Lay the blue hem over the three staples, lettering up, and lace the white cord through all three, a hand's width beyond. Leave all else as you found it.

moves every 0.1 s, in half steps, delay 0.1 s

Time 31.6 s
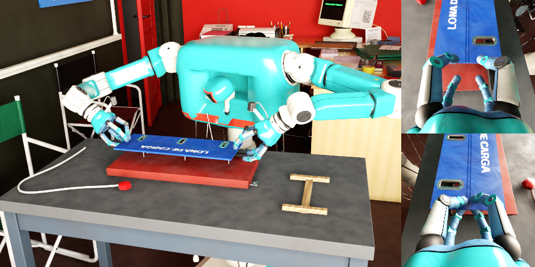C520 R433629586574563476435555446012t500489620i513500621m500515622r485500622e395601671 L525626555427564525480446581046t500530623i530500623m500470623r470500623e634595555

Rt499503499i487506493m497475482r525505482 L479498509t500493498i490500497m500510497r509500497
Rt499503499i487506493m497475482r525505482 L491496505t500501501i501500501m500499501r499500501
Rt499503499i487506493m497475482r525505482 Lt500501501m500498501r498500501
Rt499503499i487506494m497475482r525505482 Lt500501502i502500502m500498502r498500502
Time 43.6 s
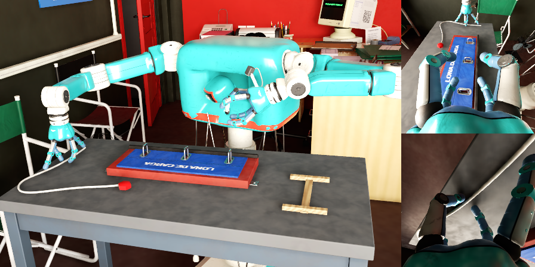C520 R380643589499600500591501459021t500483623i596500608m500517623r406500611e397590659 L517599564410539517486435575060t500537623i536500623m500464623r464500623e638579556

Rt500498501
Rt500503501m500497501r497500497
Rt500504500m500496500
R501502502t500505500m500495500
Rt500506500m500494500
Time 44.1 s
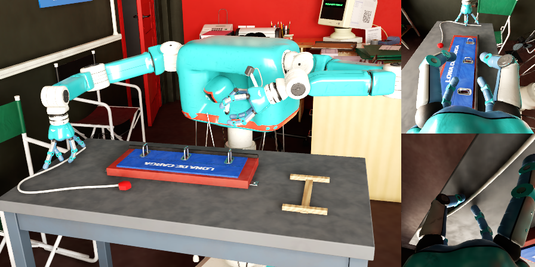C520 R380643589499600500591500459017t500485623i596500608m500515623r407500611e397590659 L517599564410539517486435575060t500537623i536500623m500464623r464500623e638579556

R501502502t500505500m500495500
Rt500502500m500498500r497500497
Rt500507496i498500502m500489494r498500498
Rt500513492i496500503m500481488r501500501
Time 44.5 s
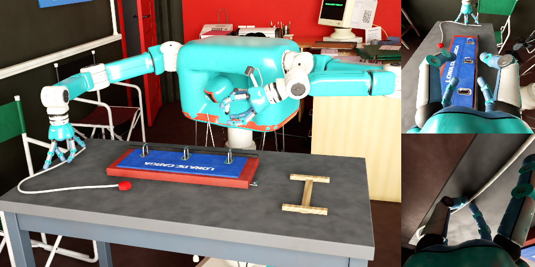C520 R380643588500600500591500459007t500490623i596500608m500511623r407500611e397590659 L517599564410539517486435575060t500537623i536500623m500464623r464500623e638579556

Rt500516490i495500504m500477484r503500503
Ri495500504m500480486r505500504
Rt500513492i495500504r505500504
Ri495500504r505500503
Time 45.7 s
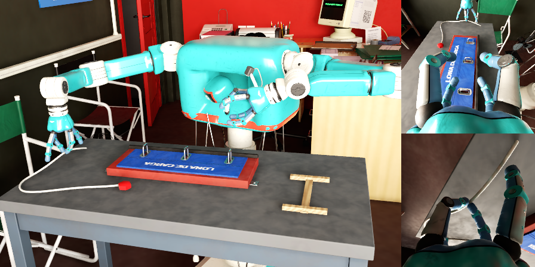C520 R382633589500600499587500451001t500493622i579500620m500507622r421500620e396586660 L517599564410539517486435575060t500537623i536500623m500464623r464500623e638579556

R536478520502574499500t500502499i502500499r499500499e491490520
R537480521502578499500i504500498r496500498
R541482519502578499500i505500498m500496498r495500498
R541482519500578500500i504500498
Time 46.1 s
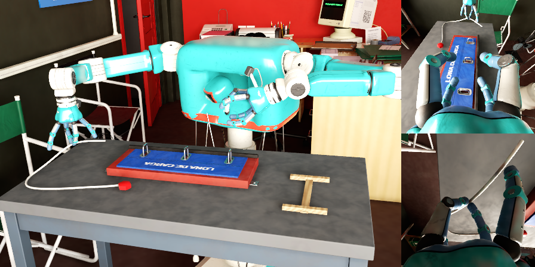C520 R389628593500600500549500413002t500492622i580500620m500507622r420500620e394584665 L517599564410539517486435575060t500537623i536500623m500464623r464500623e638579556

R542484517500578500500i504500498r497500498
R545486515500578500500m500497499r498500499
R559494504502568499500i502500498r498500498
R573500493502554499500t500502499r498500499
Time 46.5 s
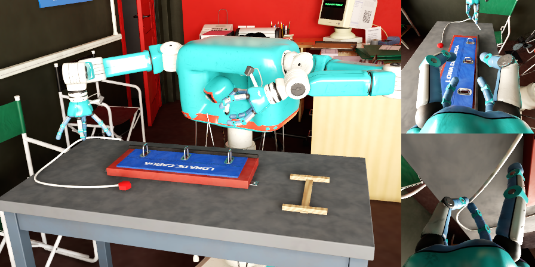C520 R399626596499600500494499400002t500492622i584500618m500507622r416500618e394585666 L517599564410539517486435575060t500537623i536500623m500464623r464500623e638579556

R568506486502536499500i502500499r498500499
R550506488500522500500
R526502494499512498500
R509498498
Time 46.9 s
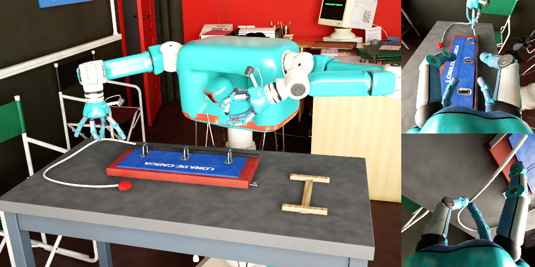C520 R412627593499600500471500404002t500492622i586500616m500507622r414500616e396587662 L517599564410539517486435575060t500537623i536500623m500464623r464500623e638579556

Ri501500499
Ri502500498
Ri502500499
R501498502i499500500
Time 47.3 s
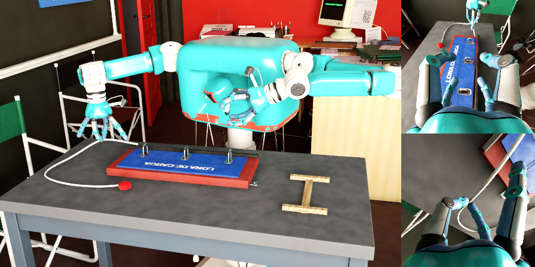C520 R412627593500600500470500405002t500492622i587500616m500507622r414500616e396587662 L517599564410539517486435575060t500537623i536500623m500464623r464500623e638579556

hold
Ri500500499
Ri501500500
Ri501500500
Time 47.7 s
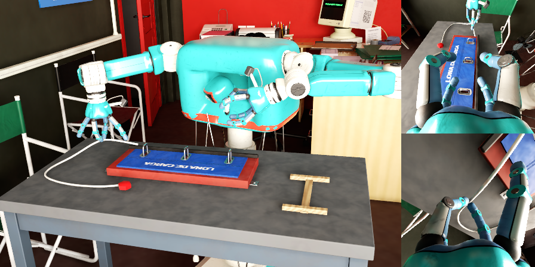C520 R412627593500600500470500405002t500492622i586500616m500507622r414500616e396587662 L517599564410539517486435575060t500537623i536500623m500464623r464500623e638579556

Ri499500501
Ri500500499
Ri501500499
R503498500500502500500i499500500
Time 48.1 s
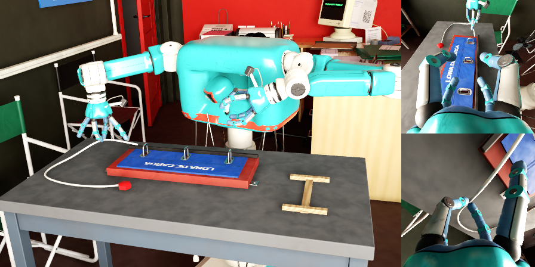C520 R412627593500600500470500405002t500492622i587500616m500507622r414500616e396587662 L517599564410539517486435575060t500537623i536500623m500464623r464500623e638579556

R507500499500512500500i499500501
R512502498500520500500i499500501
R513504497500524500500
R513504497500524500500
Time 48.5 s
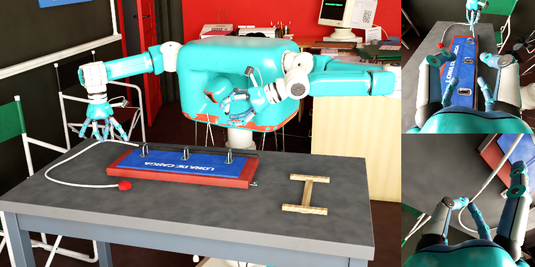C520 R413628592500600500460500408002t500492622i587500616m500507622r414500616e396588661 L517599564410539517486435575060t500537623i536500623m500464623r464500623e638579556

hold
R503498500498504501500
hold
R501496502500500500500
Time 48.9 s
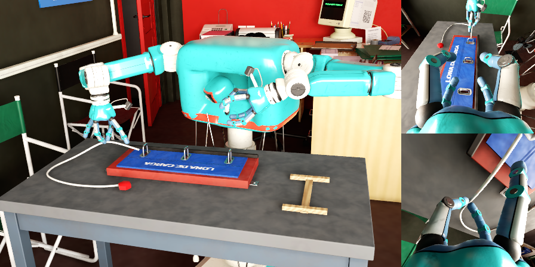C520 R415629592500600499452499412002t500492622i586500616m500507622r414500616e396589660 L517599564410539517486435575060t500537623i536500623m500464623r464500623e638579556

hold
hold
R513500497
R528504493
R538502490
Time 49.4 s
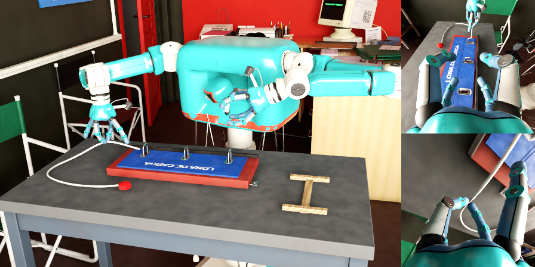C520 R417629591500600499452499412002t500492622i586500616m500507622r414500616e397589659 L517599564410539517486435575060t500537623i536500623m500464623r464500623e638579556

R540498489
R535488490e508490481
R535482493e507474479
R544486488e510474474
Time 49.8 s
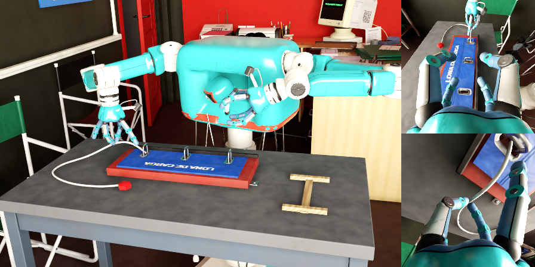C520 R424628589500600499452499412002t500492622i586500616m500507622r414500616e399587654 L517599564410539517486435575060t500537623i536500623m500464623r464500623e638579556

R554498485e518490465
R559512484e521506465
R554520485500500500500
R548518487
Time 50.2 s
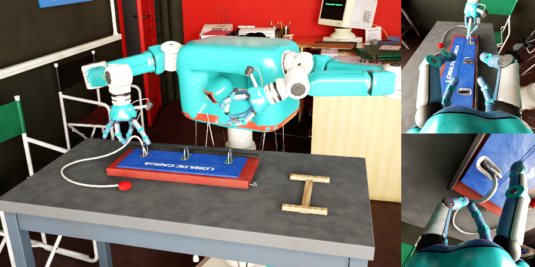C520 R436629585500600500452499412001t500493622i586500616m500507622r414500616e403587647 L517599564410539517486435575060t500537623i536500623m500464623r464500623e638579556

R540510489
R523502494t500499500i502500498m500500499r497500498
R509498498t500496501i507500495m500504501r493500495
Rt500493501i509500493m500508501r490500493
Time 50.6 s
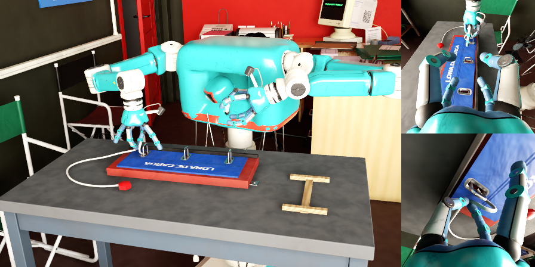C520 R442632583500600500452499412001t500492622i587500616m500507622r413500616e406588644 L517599564410539517486435575060t500537623i536500623m500464623r464500623e638579556

Ri508500494
hold
Rr498500498
Rt500499500
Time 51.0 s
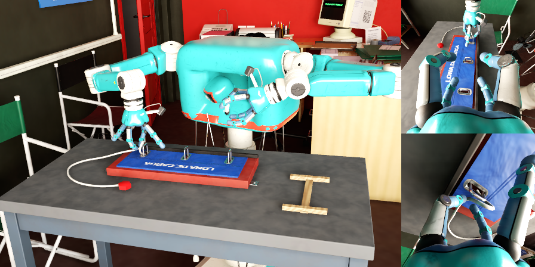C520 R442632583500600500452499412015t500486623i596500609m500514623r406500610e406588644 L517599564410539517486435575060t500537623i536500623m500464623r464500623e638579556

hold
hold
R500480503t500493500m500507500r497500497 L479504506497500490500t500492500i491500500m500508500r508500500
R495460504 L456510512493502475500t500496500i497500500m500502500r503500500
R478448507492500496500 L430516515489502460500t500493498i489500497m500511497r511500497
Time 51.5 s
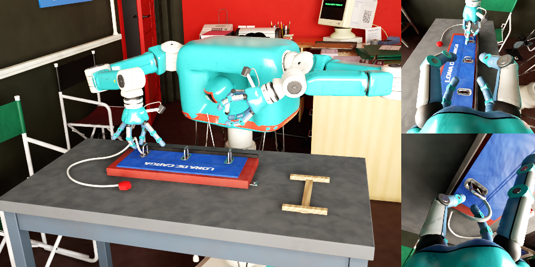C520 R442628583500600499452499412024t500481623i596500609m500518623r406500610e405586644 L513600565414547517481438576051t500532623i532500623m500468623r467500623e631580550

R461448516485502491500 L414522517488502450500t500495500i494500500m500505500r505500500
R440452527473502486500 L401524523486502444500
R421460535464504480500m500501500 L395526525484504438500i497500501m500502501r502500501
R410466538458504477500 L392528528483506437500i499500500m500501500r501500500
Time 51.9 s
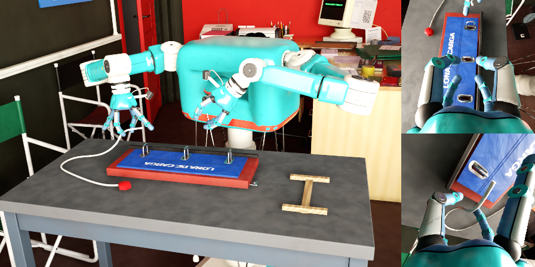C520 R433619586507599484451490413029t500479623i596500609m500521623r405500610e399585654 L496606568435575514464454581042t500528623i527500623m500472623r472500623e603583537

R410468538458504477500 L393528529484508436500t500492497i488500496m500511496r511500496
R412468537458504477500 L396534530485506440500t500499500i498500500m500501500r502500500
R412468537459502474500 L398538530486506447500t500493498i490500497m500510497r510500497
R412468537459502474500e499508608 L404546531487504454500t500501501i502500501m500498501r498500501
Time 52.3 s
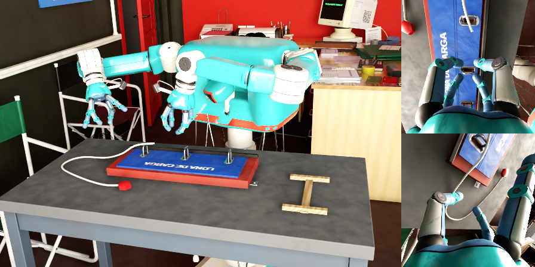C520 R411612595525584452445471422030t500479623i596500609m500522623r405500610e390589689 L471615574481598505453486587032t500523622i520500622m500478622r478500622e548573544

R415468535461504477500 L411552530490504462500t500501501i504500501m500498501r497500501
R430474528468504482500 L441552522494502477500m500495502r495500502
R449482520476502486500 L473546511495500491500
R475488510487500493500 L493530501
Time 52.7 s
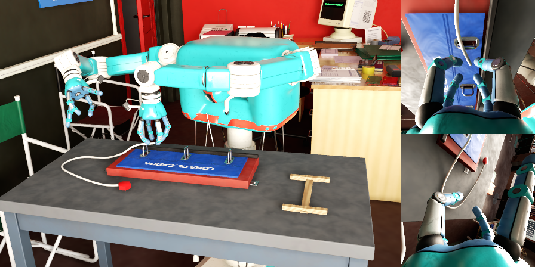C520 R395606600534566433438462431030t500479623i596500609m500522623r405500610e392591704 L458626578501600500453501588035t500524623i524500623m500476623r476500623e528575559

R493494503 L498512501
hold
hold
hold
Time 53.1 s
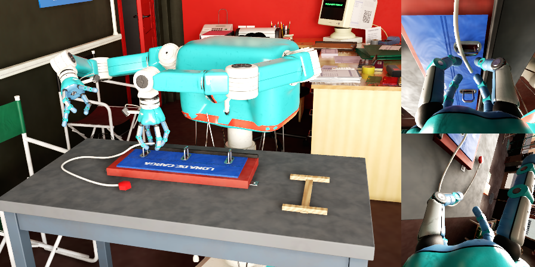C520 R394606601535564432438461432030t500479623i596500609m500522623r405500610e392592705 L458628578500600500453501588036t500524623i524500623m500475623r475500623e528576559

hold
hold
R503498500
hold
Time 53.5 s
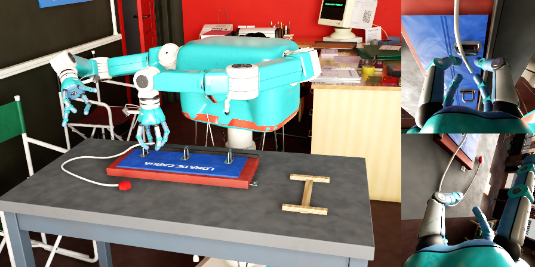C520 R394606601535564432438461432030t500479623i596500609m500522623r405500610e392592704 L458628578500600500453500588036t500524623i524500623m500475623r475500623e528576559

hold
R517502496508496504500t500502500m500498500r498500498 L504482499
R538510487518492506500t500502499m500497499 L512464496501500504500t500504500i505500500m500496500r496500500
R561516477529488510500t500507497i498500501m500489495r501500500 L529458492505498519500
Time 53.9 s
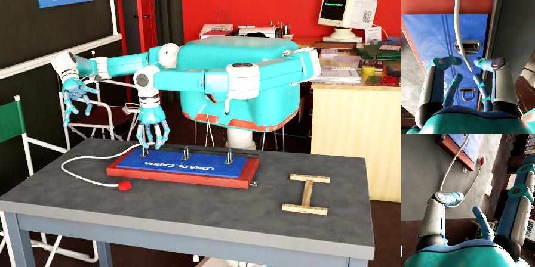C520 R398607599535569437441464428027t500480623i596500609m500520623r406500610e391591701 L459625578499600500453500588037t500525623i525500623m500475623r475500623e529574557

R576524470537484514500t500501500i500500499m500498500r498500498 L547462488508496539500t500504500
R582524465540480514500t500506498i499500501m500491497r499500499 L559472484512496554500
R581524466540480514500t500499502i502500499m500503503r496500496 L566482483514494563500
R576526470537482514500t500503499i500500501m500496498r497500497 L570488485517494569500
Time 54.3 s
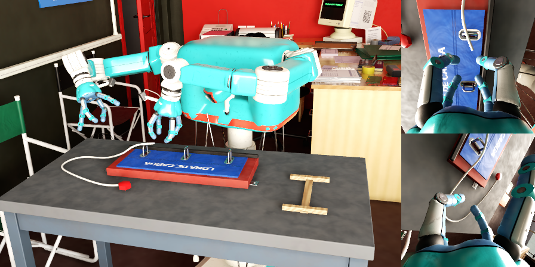C520 R415614593534587464454482413016t500485621i596500609m500514621r408500612e391589680 L469619574463593507454476585044t500529623i529500623m500471623r472500623e554578541

R576530470533482512500t500497502i500500499m500504502 L574488487517494573500
R571532474527486512500t500498501r498500498 L576488486520496573500
R564534477520488512500i501500499r496500496 L573490485519496572500
R550530483513492513500 L558492489515498560500
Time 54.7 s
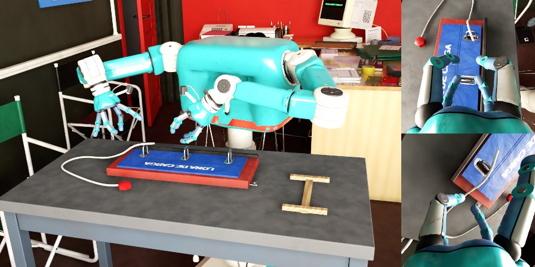C520 R429621587529595487465497406021t500482623i596500609m500517622r408500612e396589662 L484617571421559515473444578044t500529623i529500623m500471623r472500623e593595537

R541524488509494511500 L542492495512500544500
R525514493505496506500 L523494497508500527500
R509506498
hold
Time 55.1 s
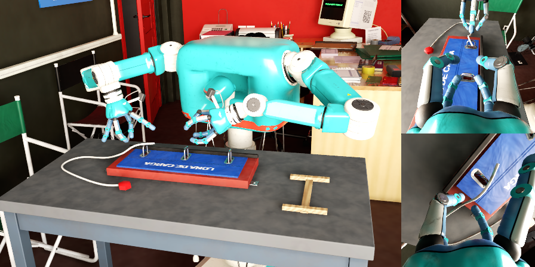C520 R435625585524597492468500405022t500482623i596500608m500517623r408500612e399590655 L490616570410539517486435575044t500529623i529500623m500471623r472500623e608602542

hold
hold
R493508495500502500500
R484520490500504500500 L501498502
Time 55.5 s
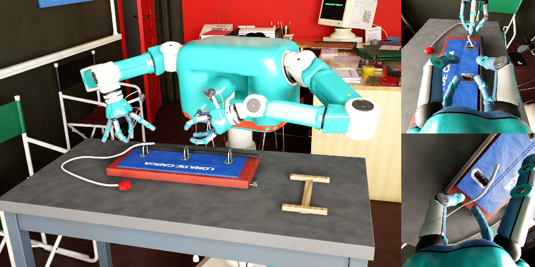C520 R434626585524597492468500405022t500482623i596500608m500517623r408500612e399590656 L489615570410539518486435575044t500529623i529500623m500471623r472500623e607602542

R482530487500506500500
R486530488
R494528492
R502522496498502501500
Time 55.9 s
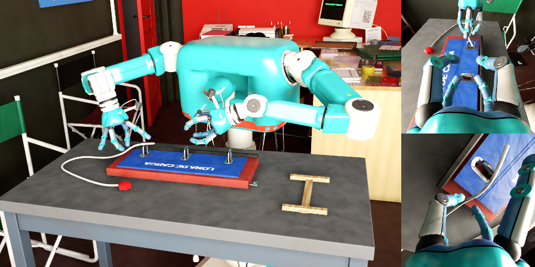C520 R431633582524597491465500406022t500482623i596500608m500517623r408500612e399593655 L489616570410539518486435575044t500529623i529500623m500471623r472500623e607602542

R504512499
hold
R501498502
hold
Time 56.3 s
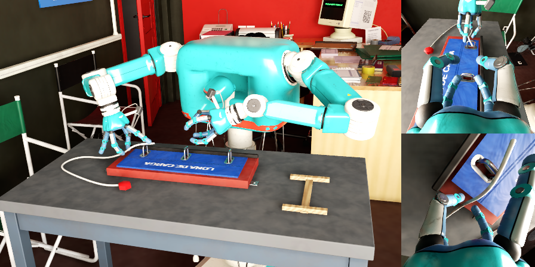C520 R432635582523597491464500407022t500482623i596500608m500517623r408500612e400594655 L489616570410539518486435575044t500529623i529500623m500471623r472500623e607602542

hold
hold
hold
hold
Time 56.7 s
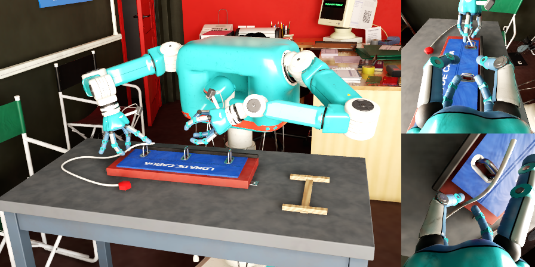C520 R432635582523597491464500407022t500482623i596500608m500517623r408500612e400594655 L489616570410539518486435575044t500529623i529500623m500471623r472500623e607602542

hold
hold
Rt500505500m500496500
hold
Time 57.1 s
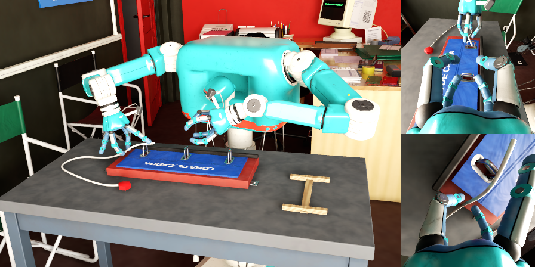C520 R432635582523597491464500407021t500483623i596500608m500517623r408500612e400594655 L489616570410539518486435575044t500529623i529500623m500471623r472500623e607602542

Rt500505500m500496500
Rt500505500m500496500
Rt500505500m500496500
Rm500496500
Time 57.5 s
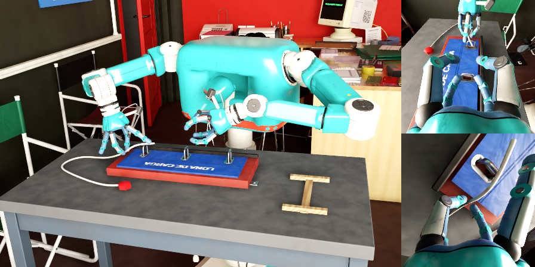C520 R432635582523597491464499407009t500490623i596500608m500512623r408500612e400594655 L489616570410539518486435575044t500529623i529500623m500471623r472500623e607602542

Rt500502499m500497499
Rt500507497i497500502m500490495r498500498
Rt500502499i500500501m500497499r496500497
Rt500508496i497500502m500489494r498500498
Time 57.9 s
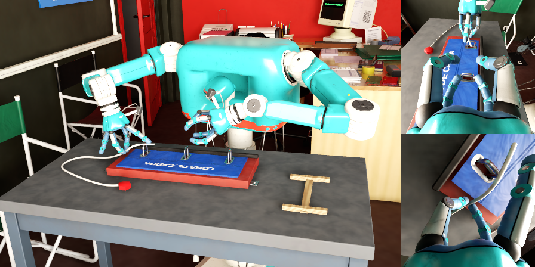C520 R432635582523597491464499407004t500492623i594500610m500509622r408500612e400594655 L489616570410539518486435575044t500529623i529500623m500471623r472500623e607602542

Rt500513492i496500503m500481488r501500500
Rt500515490i495500504m500479485r504500503
Rt500514491i495500504m500480487r504500503
Ri495500504r503500502
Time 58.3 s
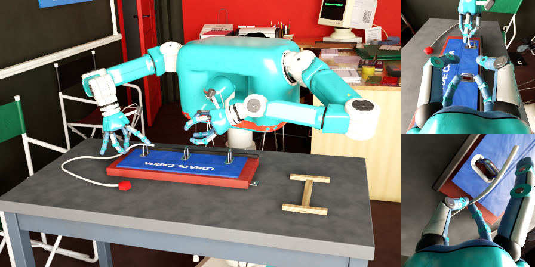C520 R432635582523597491464499407002t500493622i591500613m500508622r412500615e400594655 L489616570410539518486435575044t500529623i529500623m500471623r472500623e607602542

Rt500513492i494500504m500481488
Ri494500504
Ri494500503r499500499
R494492505t500510494i494500503m500485491
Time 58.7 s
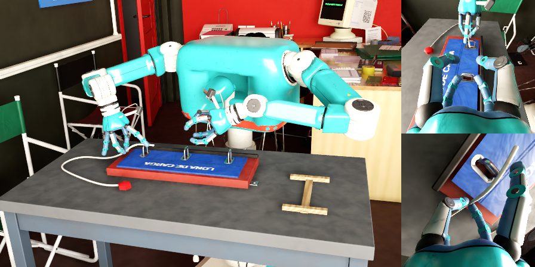C520 R432635582523597491464500407002t500493622i584500617m500508622r417500619e400594655 L489616570410539518486435575044t500529623i529500623m500471623r472500623e607602542

R482486509502502503500t500508495i494500503m500488493r498500499
R473480514503506507500t500506497m500491495
R468478518505508509500t500505497i497500502m500492496
R462480523505510509500t500505498i498500502m500493497r497500498
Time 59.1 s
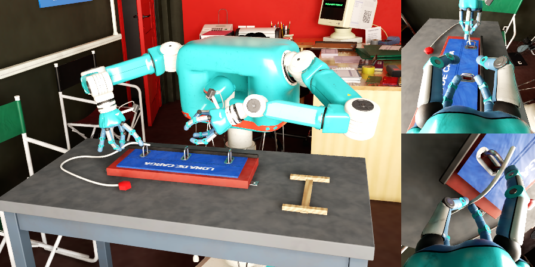C520 R426632584519598492461500408003t500492623i578500620m500509622r416500618e398591657 L489616570410539518486435575044t500529623i529500623m500471623r472500623e607602542

R459484525506514511500t500504498i500500501m500494497r497500498
R460490527506514513500i502500499m500495497r497500498
R468492523504512512500i503500498r497500498
R475494517503510507500i504500497r497500498
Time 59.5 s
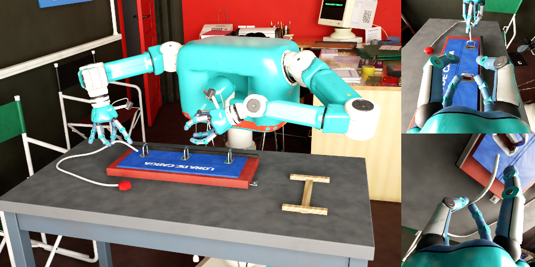C520 R418630590510599494452500412003t500492623i579500620m500509622r414500617e396588662 L489616570410539518486435575044t500529623i529500623m500471623r472500623e607602542

R489496509i504500498m500495498r497500498
Rt500503499i504500498
hold
Ri502500499r499500499
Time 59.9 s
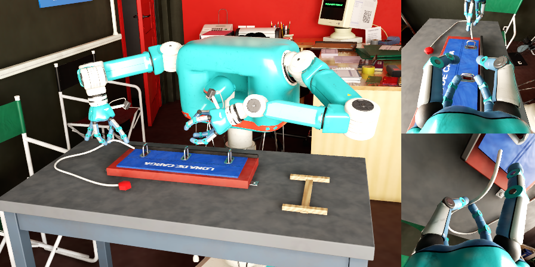C520 R416630591509599495450500413003t500492623i584500618m500509623r411500615e395588663 L489616570410539518486435575044t500529623i529500623m500471623r472500623e607602542

Rr499500499
Ri501500499
Ri501500499
hold
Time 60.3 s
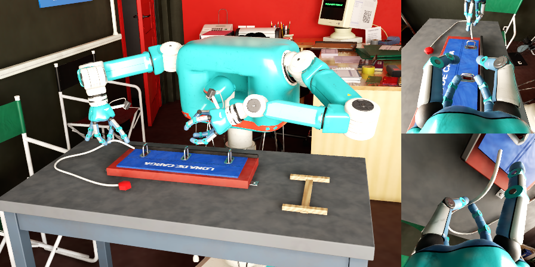C520 R416630591509599495450500413003t500492623i585500617m500509623r413500616e395588663 L489616570410539518486435575044t500529623i529500623m500471623r472500623e607602542

hold
R510504497496500488500e498504507
R519514495491500476500
R522520495489500473500
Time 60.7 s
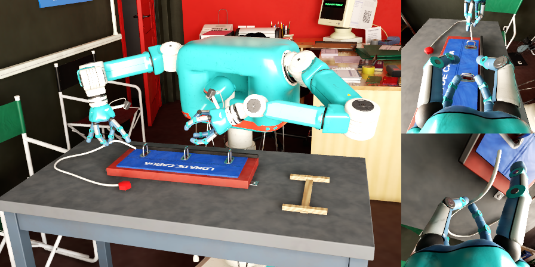C520 R418631590517598492451502413003t500492623i586500616m500509623r413500616e395589664 L489616570410539518486435575044t500529623i529500623m500471623r472500623e607602542

R523518494489500473500
R516508495492500483500r496500497
hold
hold
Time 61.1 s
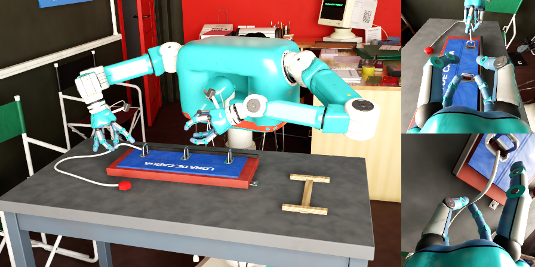C520 R422634588529595486451503413003t500492623i586500616m500509623r412500615e395594666 L489616570410539518486435575044t500529623i529500623m500471623r472500623e607602542

R501498502500500500500
hold
Rr499500499
hold
